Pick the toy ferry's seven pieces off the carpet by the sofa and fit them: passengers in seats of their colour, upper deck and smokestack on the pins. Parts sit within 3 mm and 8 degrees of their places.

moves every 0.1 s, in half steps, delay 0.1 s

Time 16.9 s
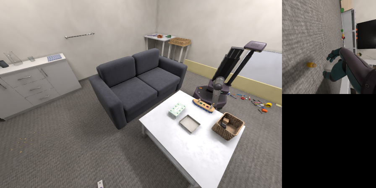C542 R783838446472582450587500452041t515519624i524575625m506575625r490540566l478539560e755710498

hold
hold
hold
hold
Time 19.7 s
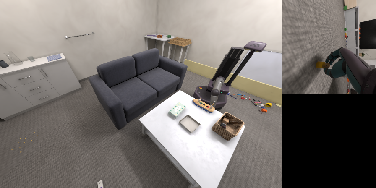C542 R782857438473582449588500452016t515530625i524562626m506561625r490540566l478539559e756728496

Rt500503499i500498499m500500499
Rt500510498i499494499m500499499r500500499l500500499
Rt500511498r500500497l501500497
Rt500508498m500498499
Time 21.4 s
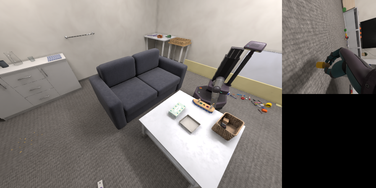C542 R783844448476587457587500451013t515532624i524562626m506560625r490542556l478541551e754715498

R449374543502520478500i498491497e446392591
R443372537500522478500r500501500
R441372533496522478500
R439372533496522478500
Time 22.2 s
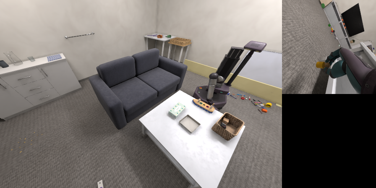C542 R766802460487591460571481432013t515532624i524562626m506560625r490543556l478542551e745679526

R441374535492518490500
R443374537494518494500
R445374539494516500500
R445376539498514510500
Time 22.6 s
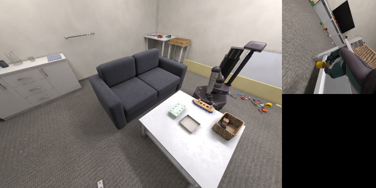C542 R756781466487590458562474426013t515532624i524562626m506560625r490543556l478542551e752663539

R447378539500510522500
R443380533503508532500
R439380523507506536500
R432382508509508534500
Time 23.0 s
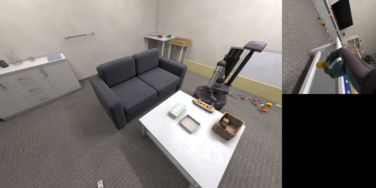C542 R746761472474587459560481423013t515532624i524562626m506560625r490543556l478542551e768647549

R424384494511510530500
R418388482509514524500
R413392472510516518500
R409398464508518514500
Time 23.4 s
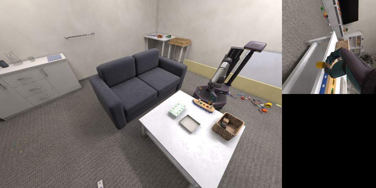C542 R733742471457584466558496418013t515532624i524562626m506560625r490543556l478542551e784639553

R405406458506518510500
R403428454500518504500e476512479
R407462450494516498500e449522473
R423498454490514494500
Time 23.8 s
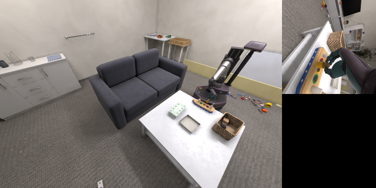C542 R717728464450582473549501413013t515532624i524562626m506560625r490543556l478542551e786639551

R449522467
R472526481494506498500
hold
hold
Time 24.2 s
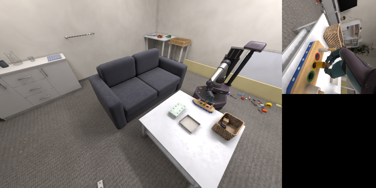C542 R708731459451583472544496410013t515532624i524562626m506560625r490543556l478542551e776643546

hold
hold
hold
hold
R502500502
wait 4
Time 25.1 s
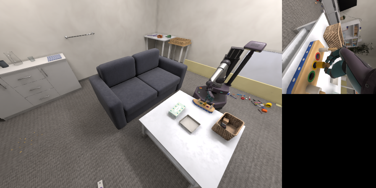C542 R708731459451582472544496410013t515532624i524562626m506560625r490543556l478542551e776643546

R498502502
R496506502500500498500t502513496i499490497m500496499
R496510504
R498512504
R498512502
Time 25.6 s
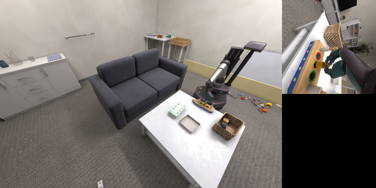C542 R708732459452583472544495410013t515532624i525561626m506560625r490543556l478542551e776644546

R500512502
R500512500
R500512502
R500512500
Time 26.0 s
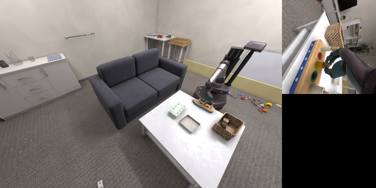C542 R708735459452583472544495410013t515532624i525561626m506560625r490543556l478542551e774644546

R500512502
R502512502
R502510502
R502510502
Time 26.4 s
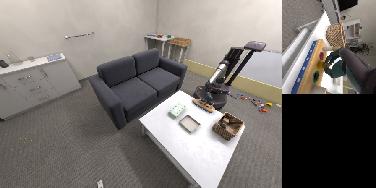C542 R708737459452583472544495410013t515532624i525561626m506560625r490543556l478542551e773645546

R500510502
R500508500
hold
hold
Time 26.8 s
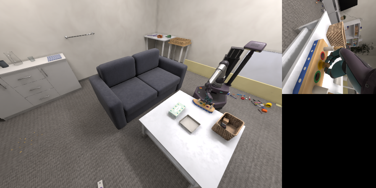C542 R708738459452583472544495410013t515532624i525561626m506560625r490543556l478542551e772646545

hold
R500498502
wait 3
R500500500t502508498i498494498m500498499
Rt500501500i500499500m500499500
Rt500498500i500502500m500502500
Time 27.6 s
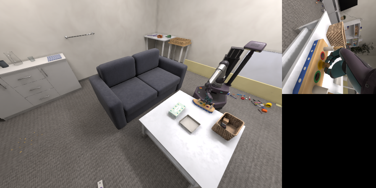C542 R708738459452583472544495410014t516532624i524561626m506560625r490543556l478542551e772646545

Rt500497500i500504500m500504500
Rt500494500i500507500m500508500r500499501l500499501
Rt500494500i499506500m500507500r500500503l500500503
Rt500497500i499503500m500504500r500498506l500499503
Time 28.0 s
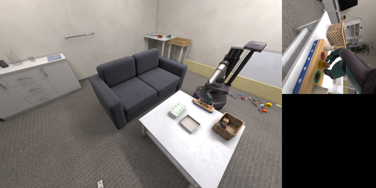C542 R707738459452583472544495410024t515527625i525567626m506566625r490542557l478541552e772646545

Rr500499504l501498506
R502494502t500494500i500506500m500507500r500497504
R508484504r500498503l500500503
R514468508m500505500r500499503l500500502
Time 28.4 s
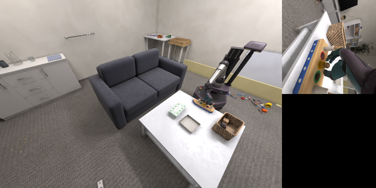C542 R708738459452583472544495410034t515523625i524572626m506572625r490540563l478539558e772646545

R520448510
R524432515r500501502
R526420515l501500501
R524426515
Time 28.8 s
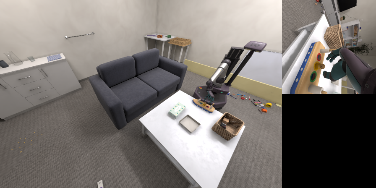C542 R711728461451583472544495410040t515519625i524575626m506575625r490540566l478539559e780641548

R516450510
R508476506
hold
hold
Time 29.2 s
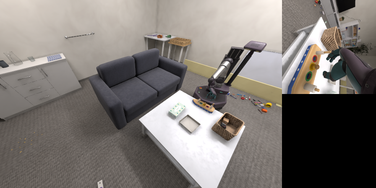C542 R713722462452583472544495410041t515519625i524575626m506575625r490540566l479539560e785640550

hold
B493501492
B479504478
B463507462
B454509453
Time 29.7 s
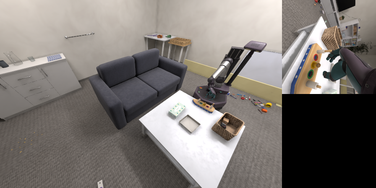C542 R712722470451583474541495409041t515519625i524575626m506575625r490540566l479539560e789640557

B455508453
B465506463
B482503480
hold
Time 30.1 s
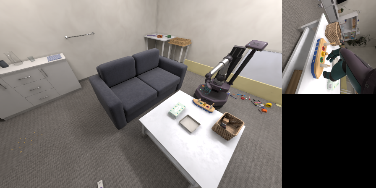C542 R713721494448583479530495405041t515519625i524575626m506575625r490540566l479539560e797640569

hold
hold
hold
hold
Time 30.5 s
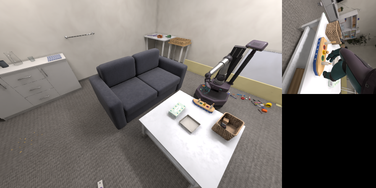C542 R713722495448583480529495405041t515519625i524575626m506575625r490540566l479539560e797640570

R494530520
R487564538
R479598558
R477612565502500502500
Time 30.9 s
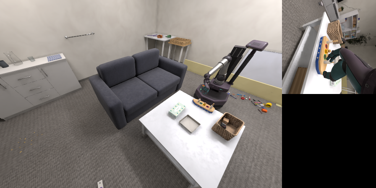C542 R711730500448583480529495405041t515519625i524575626m506575625r490540566l479539560e793641571

R476620567
R476624567
R477626565e417544526
R475624563500502502500e413552530
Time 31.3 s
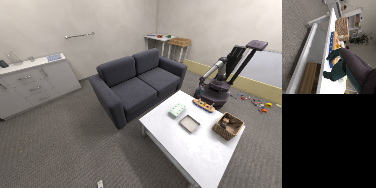C542 R707748509447583481529497404041t515519625i524575626m506575625r490540566l479539560e785645572

R475626559e411560532
R473628557502502502500e409568530
R471628553e409578530
R469628549502500502500
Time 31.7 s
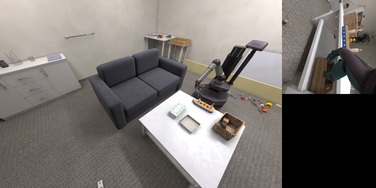C542 R703769519446582482529497404041t515519625i524575626m506575625r490540566l479539560e770654577

R465628547
R463630545502500502500
R459630543
R459630541e431610522
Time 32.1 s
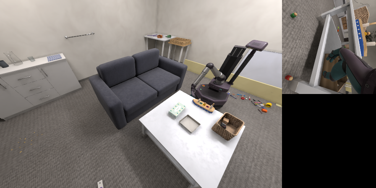C542 R697791527446582482529498404041t515519625i524575626m506575625r490540566l479539560e756669581

R455628541502502502500e437616523
R455628539
R453628539
R455630535
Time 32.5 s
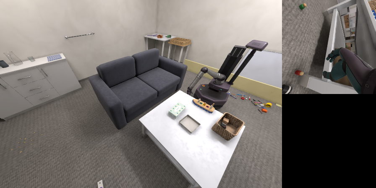C542 R688815534445582483528499404041t515519625i524575626m506575625r490540566l479539560e743693584

R455628525
R456626515
R462608503e484620490
R470586497
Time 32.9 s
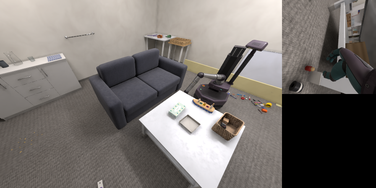C542 R681836538446582483528499404041t515519625i524575626m506575625r490540566l479539560e738714583

R482552496
hold
hold
hold
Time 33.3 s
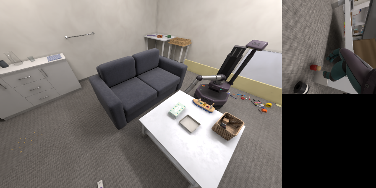C542 R678843537445582483528499404041t515519625i524575626m506575625r490540566l479539560e738722582

hold
hold
hold
R498498500
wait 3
R490518498t500504500i500496500m500496500
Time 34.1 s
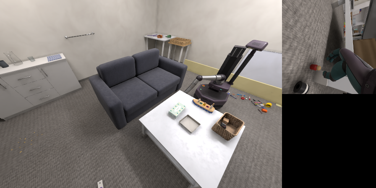C542 R678843537445582484528500404041t515519625i524575626m506575625r490540566l479539560e738722582

R480538498502500502500t500505499m500498499l500500499
R470558495t500503500m500497500l500499500
R468564495t500505499i499497499l500500499
R470556493t500500501i500500499l500500501
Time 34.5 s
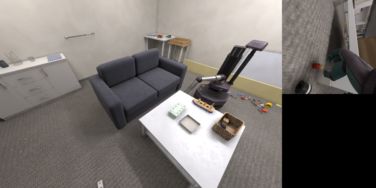C542 R675849537445582484528500404033t515523624i524571626m506572625r490540566l479539559e738728580

R478544494t500499500
R486524498i500501500
Rt500499500
hold
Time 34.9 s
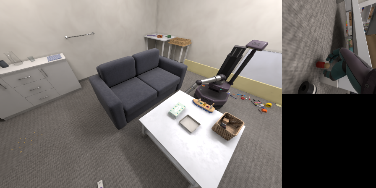C542 R671856536445582484528501404033t515523624i524571625m506571625r490540566l478539560e740740576

Rt500505500i500497500m500496500l500500499
hold
Rt500505500i500497500m500495500
Rt500504500i500497500m500495500l501500500
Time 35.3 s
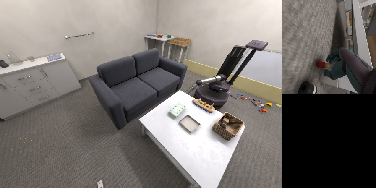C542 R671857536445582484528501404026t515527624i524568625m506568625r490540566l478539559e740741576

Rt500504500i500497500m500495500
Rt500504500i500497500m500495500
Rt500504500i500497500m500495500
Rt500502500i500497500m500498500
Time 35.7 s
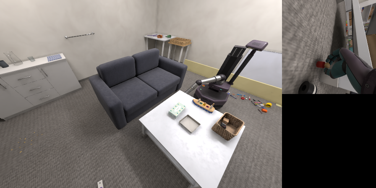C542 R671856536445582484528501404017t515531624i524565625m506562625r490540566l479539560e740741576

Rt500499500i500497501m500501500
Ri500496501
Rt500505499i500500499m500497499
Rt501512497i499498498m500494498r500500498l500500498
